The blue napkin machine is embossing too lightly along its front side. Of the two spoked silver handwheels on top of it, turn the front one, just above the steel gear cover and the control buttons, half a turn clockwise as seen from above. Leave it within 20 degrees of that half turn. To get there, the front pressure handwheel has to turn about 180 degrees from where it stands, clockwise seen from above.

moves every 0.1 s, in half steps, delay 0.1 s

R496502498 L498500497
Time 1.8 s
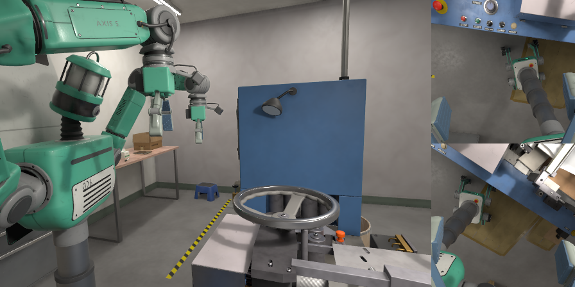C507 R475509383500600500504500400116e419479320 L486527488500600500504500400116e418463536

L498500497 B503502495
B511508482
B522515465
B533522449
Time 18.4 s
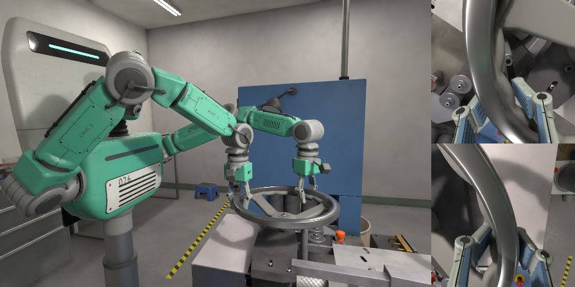C507 R519571434501600498415502553022e456479391 L574571445499600501414499450024e515509502

R514502536504514499500 L518498469501520497500
L514498474
hold
L510498479498508497500
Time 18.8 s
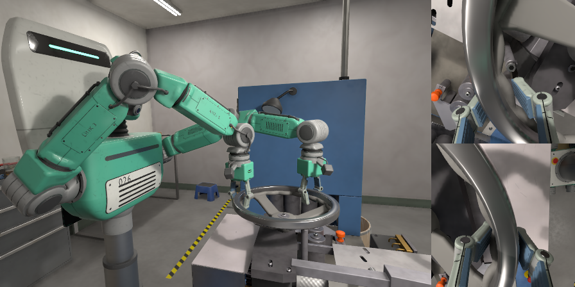C507 R520571437501600498421502561022e456479394 L576571443499600501409499458024e515512498

hold
hold
hold
R510502522504502499540 L510498479498508497540
R510502522504502499540 L510498479498508497540
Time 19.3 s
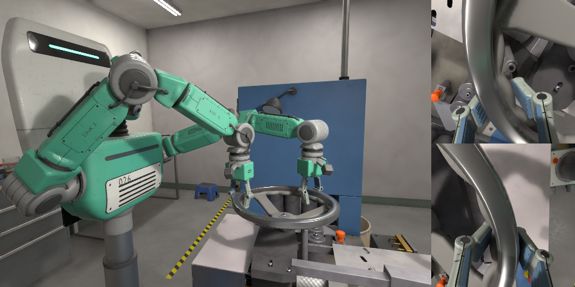C507 R520571437501600498421502561022e456479394 L576571443499600501409499459024e515512498

R510502522504502499540 L510498479501508497540
R509502521503502501540 L510498479501508497540
R497502499501502502536 L499504496502504499536
R488498496500502500500
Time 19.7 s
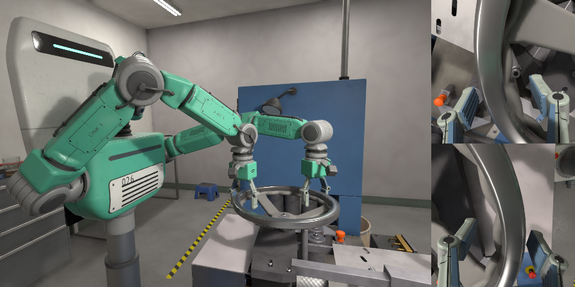C507 R523572440500600500421501561063e457479395 L579572441499600500408499461064e514514495

hold
hold
hold
hold
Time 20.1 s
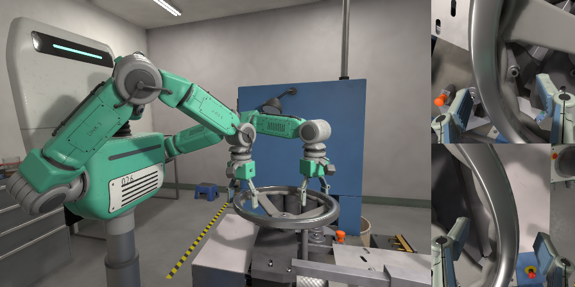C507 R522571440501600499421501562077e456479395 L577571441500600500408500462076e514513496

R496496498 L497494499
R496482498 L496480498
R496464498 L496462498
R495442496e499500510 L494442499
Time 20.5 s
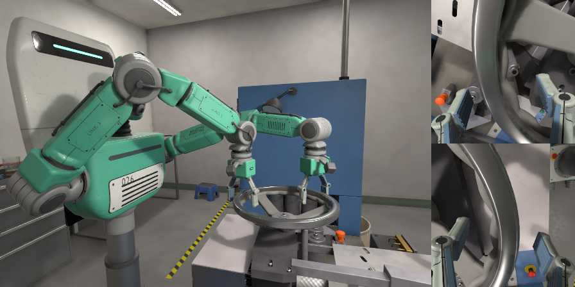C507 R522569440501600500421501562077e455478395 L578569440500600500408500462076e514512495

R486426490 L487424506
R473416482 L472416516
R458418473 L455414530
R442424464e460470483 L440422544e491422595
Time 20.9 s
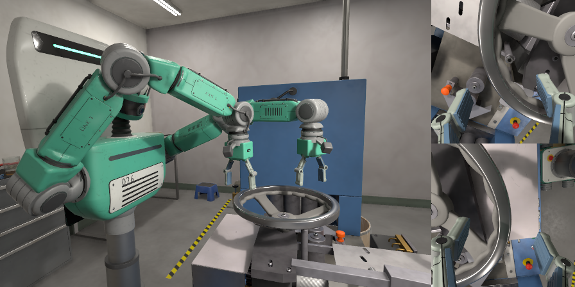C507 R519553438501600500421501562077e449473392 L575553443500600500408500462076e511505497

R436434458e457472475 L432432550e487426604
R438448457 L434446548e483438598
R449464462 L444462539e485456579
R462478472 L461478528e492474560
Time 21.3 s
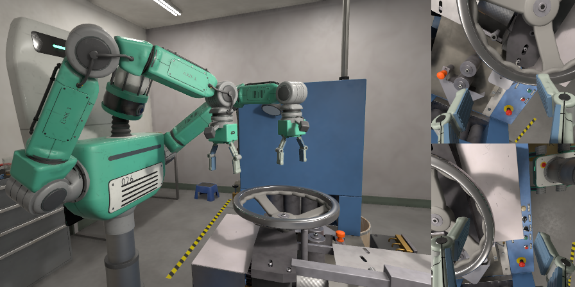C507 R507540431501600500421501562077e437465383 L562540453501600500408500462076e507489513

R478490481 L477490515e499490542
R489498491 L489496505e504500528
hold
hold
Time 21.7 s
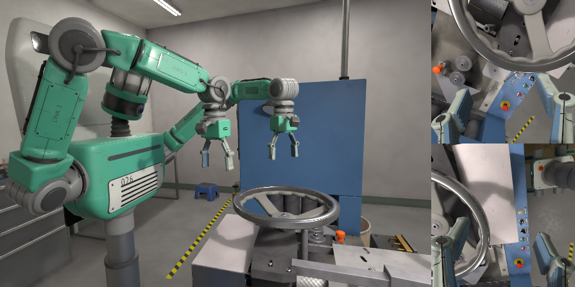C507 R503538428501600500421501562077e432462379 L558537456500600500408500462076e504484520

hold
hold
hold
hold
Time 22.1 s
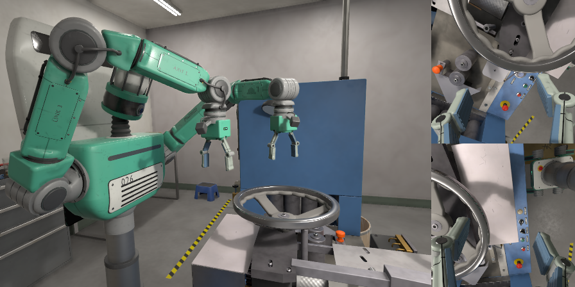C507 R503538428501600500421501562077e432462380 L558538456500600500408500462076e504484520

hold
hold
hold
hold
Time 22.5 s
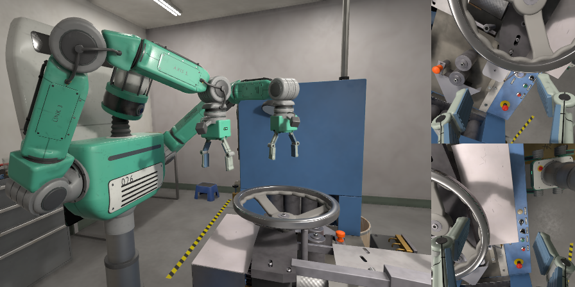C507 R503538428501600499421501562077e432462380 L558538456500600500408500462076e504484520

done
